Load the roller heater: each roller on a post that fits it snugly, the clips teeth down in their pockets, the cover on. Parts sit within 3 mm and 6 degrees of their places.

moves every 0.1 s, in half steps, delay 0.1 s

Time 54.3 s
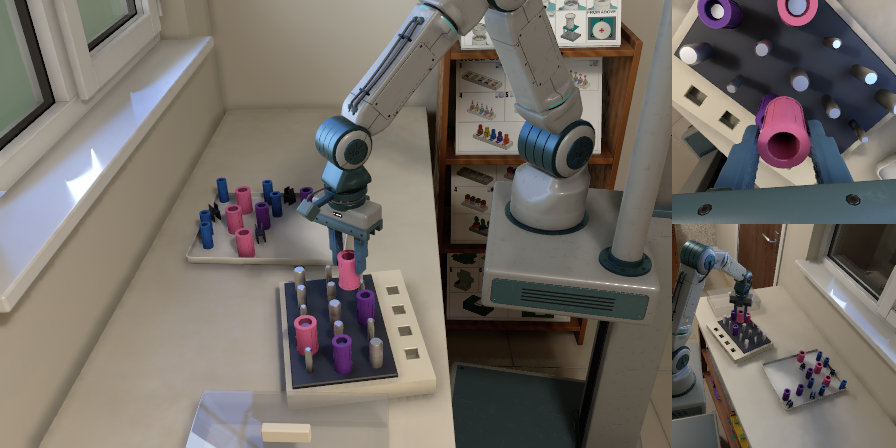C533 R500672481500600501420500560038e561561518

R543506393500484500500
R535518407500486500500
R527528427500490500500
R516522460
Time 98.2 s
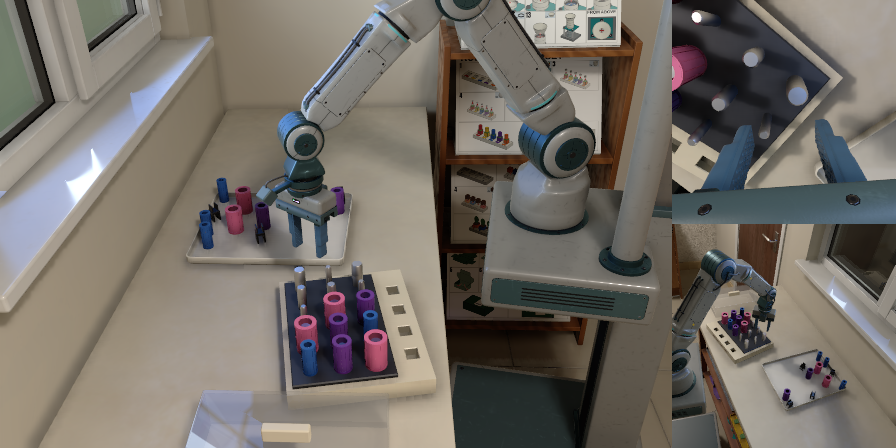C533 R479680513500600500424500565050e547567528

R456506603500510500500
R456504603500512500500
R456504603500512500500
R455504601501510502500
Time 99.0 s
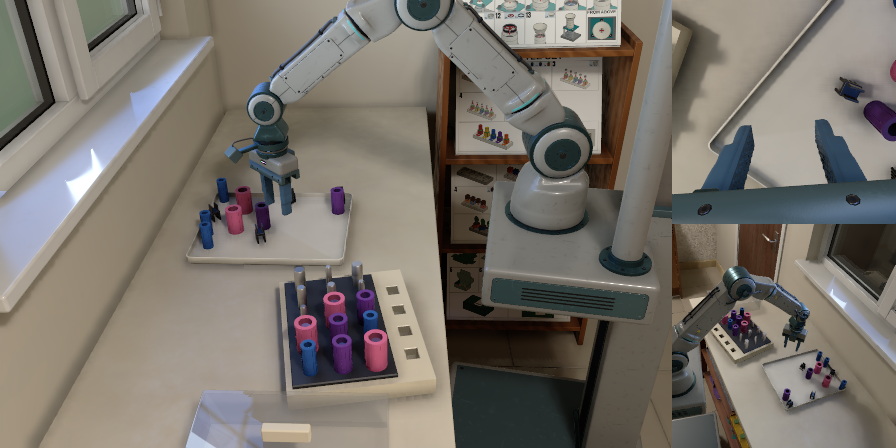C533 R460682559500600500436500577050e534577548

R458510602501510502500
R457516600501510502500e465546540
R462530584500508500500
R472548563500506500500
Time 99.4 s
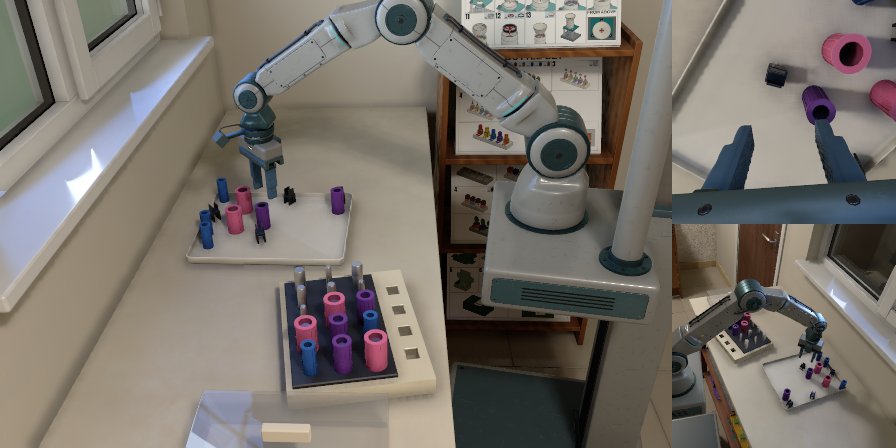C533 R452686579500600500441500581050e527587557

R486544537
R495522515
hold
hold
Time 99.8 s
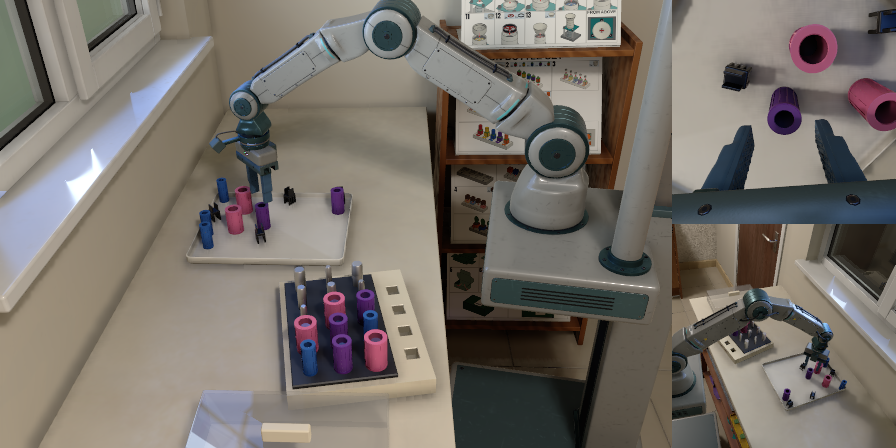C533 R450692584500600500442500582050e524592560

R500502500
R500524500
R500548500
R498556501
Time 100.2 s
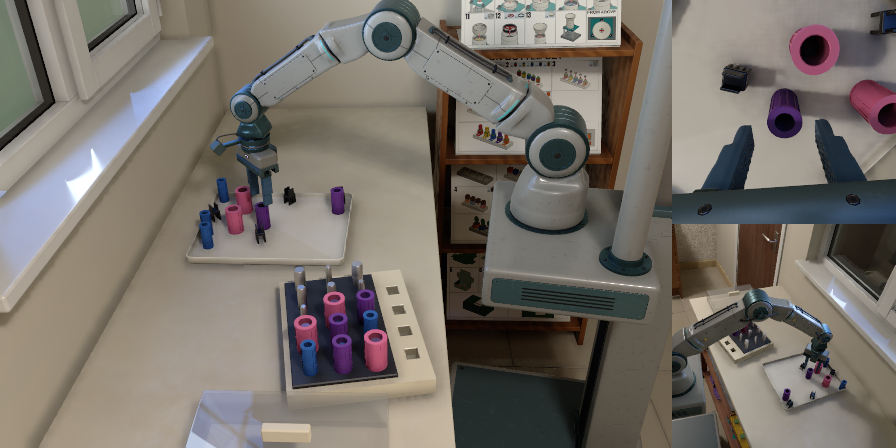C533 R450695584500600500442500582050e523592560

R500546500
R500526500
hold
hold
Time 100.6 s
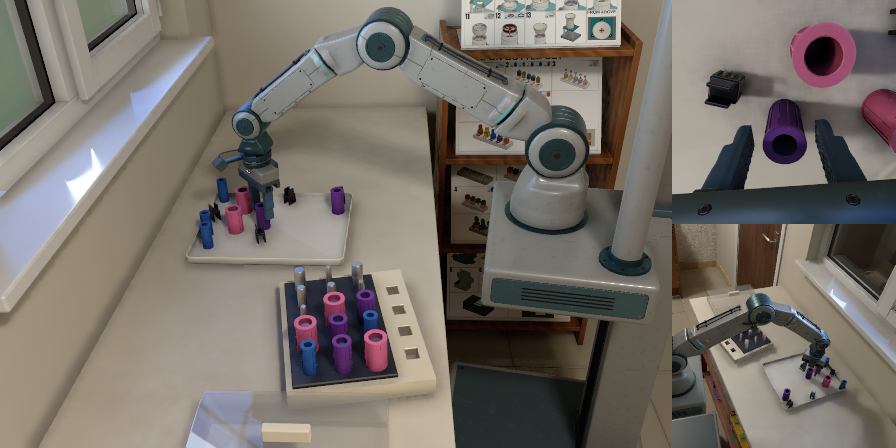C533 R450703584500600500442500582050e520597561

hold
R500500500500500500477
hold
hold
R500500500500500500493
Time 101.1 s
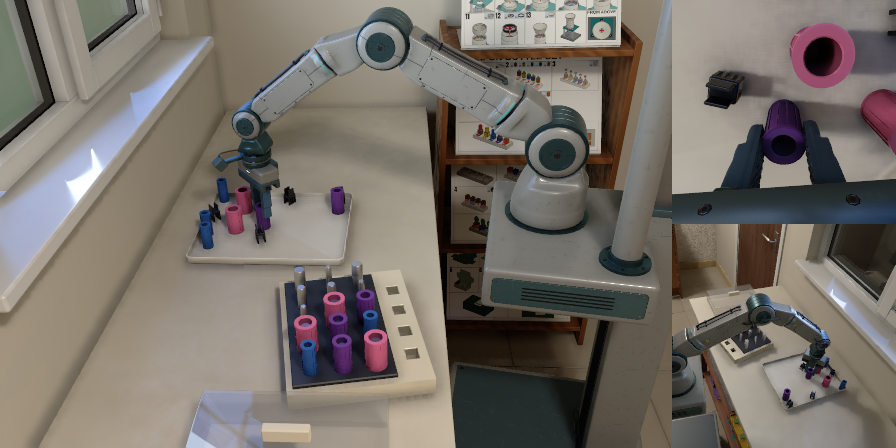C533 R450703584500600500442500582031e520597561

R500480500
R500446500
R502416499500498500504
R503400497500494500500
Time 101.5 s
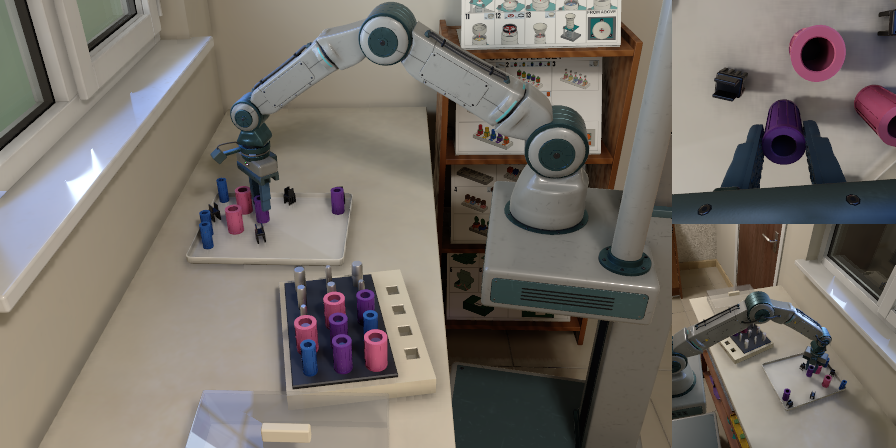C533 R450696584500600500442500582031e522595561

R507400483500488500500
R513408459500486500500
R521428433500484500500
R526452412500482500500
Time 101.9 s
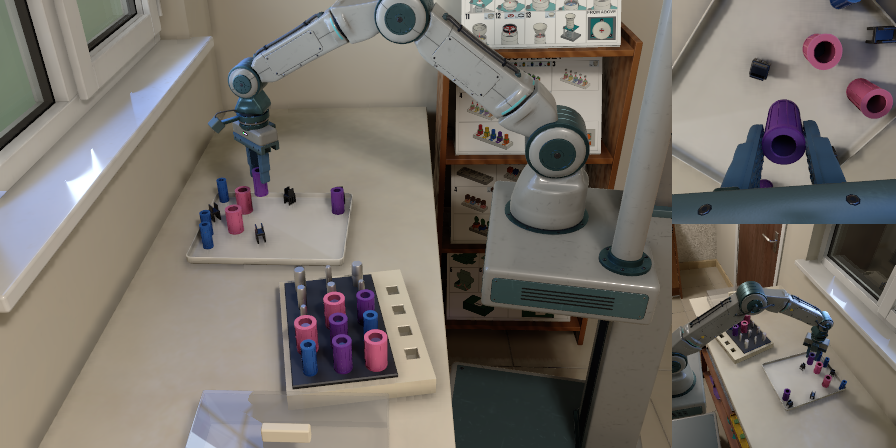C533 R452676578499600500436499577031e529584558

R529474403499482498500
R530490398499482498500
R531498398500482500500
R533500397500480500500
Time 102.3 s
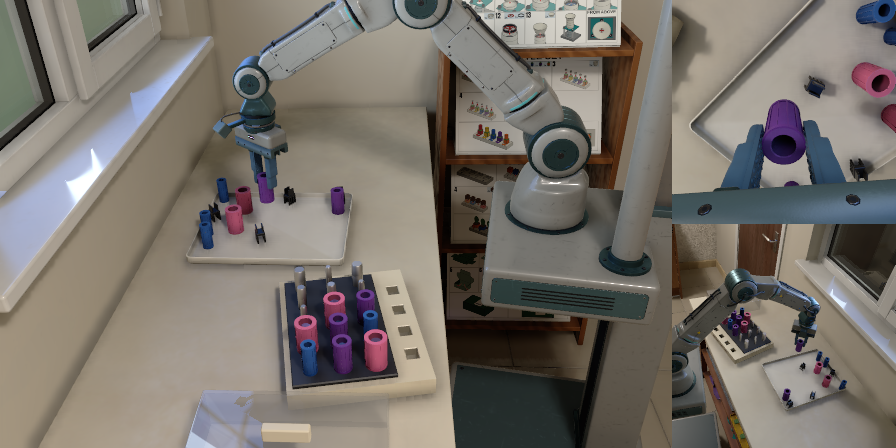C533 R457671558500600500426500567031e536575550

R534498399500480500500
R530500400500482500500
R531500398499482498500
R531500398499480498500e516488456
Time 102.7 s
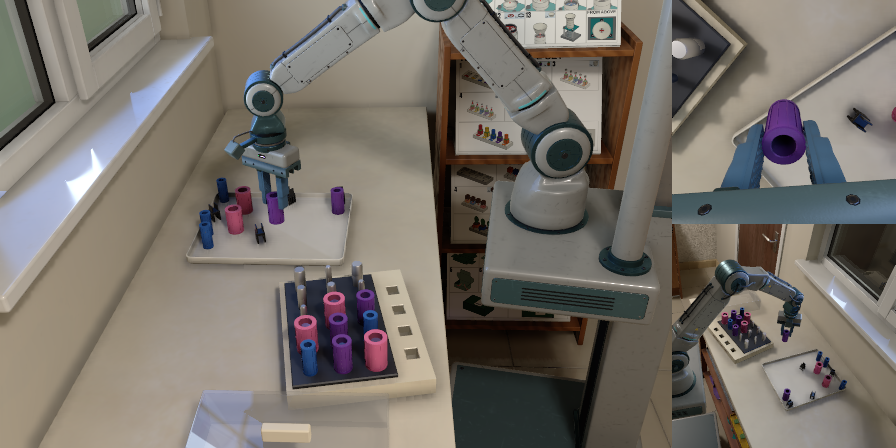C533 R465671533500600500416500555031e541570540

R531500398500480500500
R531498398500482500500
R532500399500484500500
R532504399498484501500
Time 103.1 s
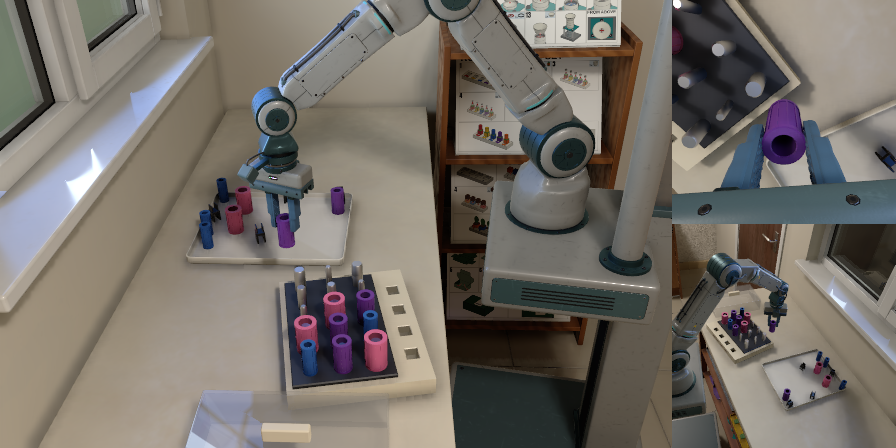C533 R471671512500600501410499543031e545568531

R530514406498484501500
R524524424500486500500
R516526450499490498500
R506514476
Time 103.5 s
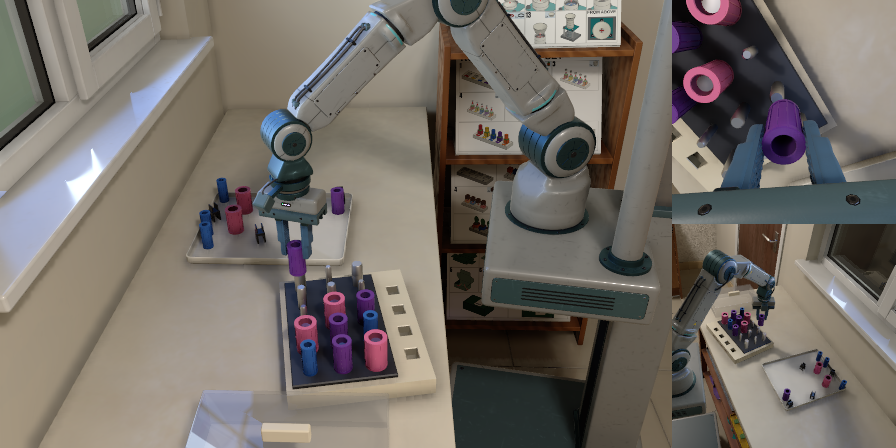C533 R476675496500600500406500534031e544569525

hold
hold
hold
R501516502
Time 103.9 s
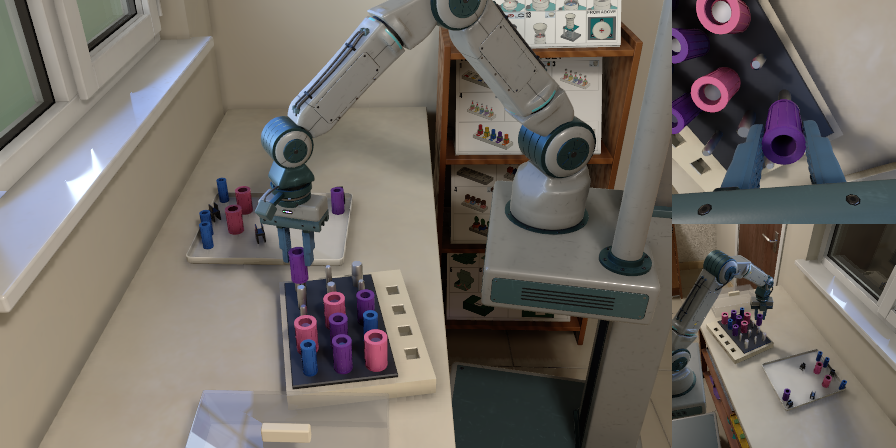C533 R476676495500600500406500534031e544570524

R501532504
R501542504
R501544502
R501552502501500502500
